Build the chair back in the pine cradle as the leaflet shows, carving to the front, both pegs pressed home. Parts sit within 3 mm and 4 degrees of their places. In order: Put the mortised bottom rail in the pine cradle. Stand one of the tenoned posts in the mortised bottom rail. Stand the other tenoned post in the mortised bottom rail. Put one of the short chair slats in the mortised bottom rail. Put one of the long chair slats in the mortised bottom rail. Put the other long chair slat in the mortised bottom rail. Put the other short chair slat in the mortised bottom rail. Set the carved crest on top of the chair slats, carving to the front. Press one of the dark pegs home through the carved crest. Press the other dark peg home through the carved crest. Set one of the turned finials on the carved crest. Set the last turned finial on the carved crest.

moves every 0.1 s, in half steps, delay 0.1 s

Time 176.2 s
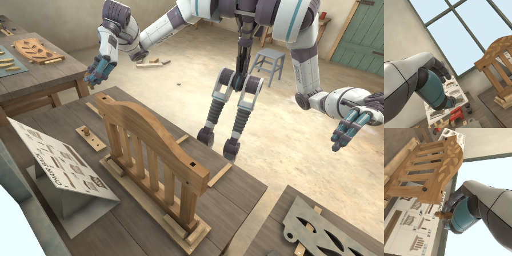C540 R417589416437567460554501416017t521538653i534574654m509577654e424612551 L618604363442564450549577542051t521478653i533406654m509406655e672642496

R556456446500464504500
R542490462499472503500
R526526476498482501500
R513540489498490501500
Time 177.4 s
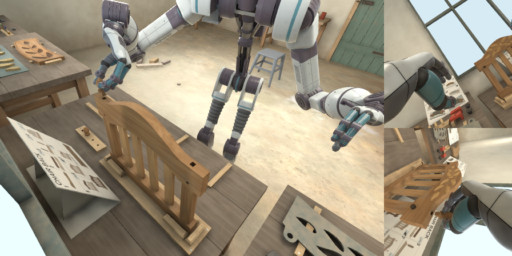C540 R431588404447565445575504434017t521538653i534574654m509577654e422611541 L618604363442564450549577541051t521478653i533406654m509406655e672642496

R503514501502506499500
R501514502
R500512500
R498512501
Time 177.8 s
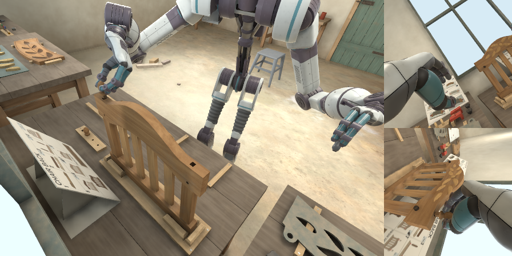C540 R431591404446565447572504431017t521538653i534574654m509577654e423612542 L618604363442564450549577542051t521478653i533406654m509406655e672642496

R500514500
R500518500t504515496i498494498
R497524499
R496526500
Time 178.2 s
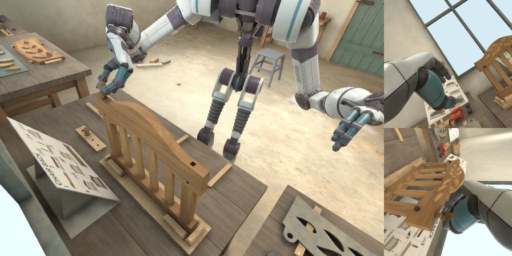C540 R432592404446565446572504431016t522538653i533572653m509577654e424613542 L618604364442564450549577542051t521478653i533406654m509406655e672642496

R493524499e509512505
R497510499t501510497m499493497
Rt501511497i500495499m499492497
hold
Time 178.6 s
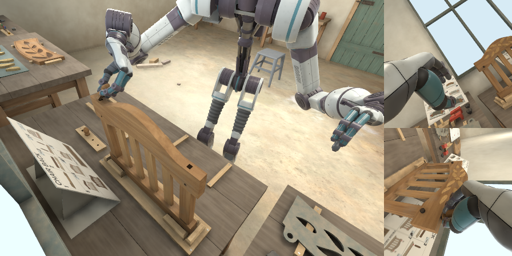C540 R431595404446565447572504431011t522542652i533572654m509575654e425615543 L618604364442564450549577542051t521478653i533406654m509406655e672642496

Ri499494498m500493497
hold
hold
R502502504
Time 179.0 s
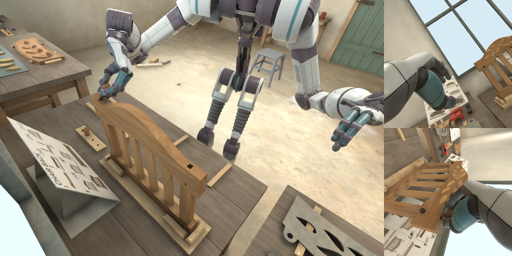C540 R431595404446565447572504431011t522542652i533571654m509574654e425615543 L618604364442564450549577541051t521478653i533406654m509406655e672642496

R505500506
R509498509
R506494508
R504482505
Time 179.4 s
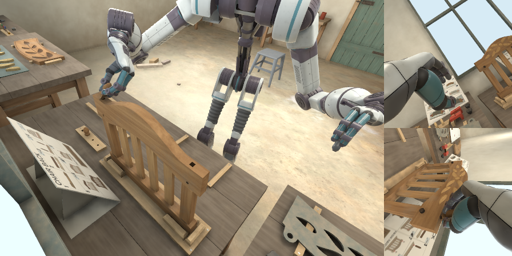C540 R432595406446565447572504431011t522542652i533571654m509574654e425615544 L618604364442564450549577542051t521478653i533406654m509406655e672642496

R500472500
R498470496504500494500t500511497i499496499
R496478497508500489500
R494486496511500486500
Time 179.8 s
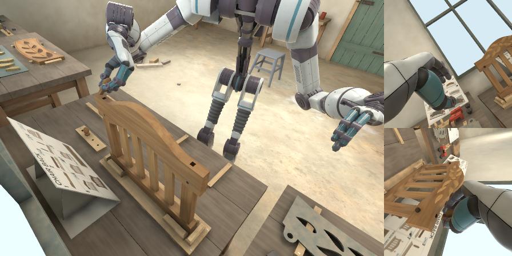C540 R432590406447567448572503431011t522542652i533572654m509574654e424613542 L618604363442564450549577541051t521478653i533406654m509406655e672642496

R494496496512500483500
R494498496512500483500
R495498498512502483500
R496498497512502483500
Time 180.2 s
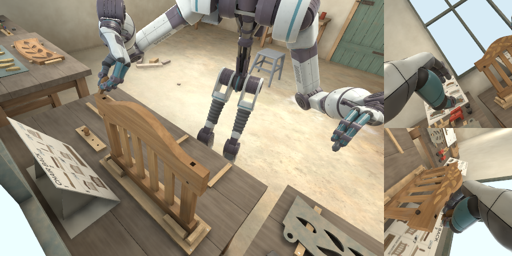C540 R432589405455576454573501432011t522542652i533572654m509575654e421610537 L618604363442564450549577542051t521478653i533406654m509406655e672642496

R496500495512500483500
R496500495513500485500
R494500496513500485500
R494498496512500483500
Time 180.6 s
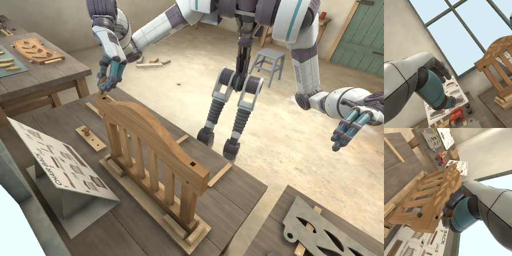C540 R431589405464585461572499431011t522542652i533572654m509575654e420608533 L618604363442564450549577542051t521478653i533406654m509406655e672642496

R494500496510500484500t499510497e501498475
R496500495510500484500
R496500497512500483500
R494498496512502483500
